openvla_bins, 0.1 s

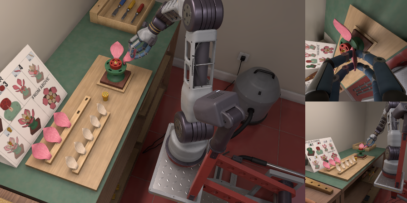R -90 -229 1412, -61 61 50, 74 22 63, 0, tips 18 -11 146, 18 5 146, -18 7 146, -18 -9 146. Base. Camera 1147, 9 -62 -78

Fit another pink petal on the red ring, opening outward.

128 129 129 127 127 128 1 128 128 128 128 128 128 128 128 128 128 128 128 128 128 128
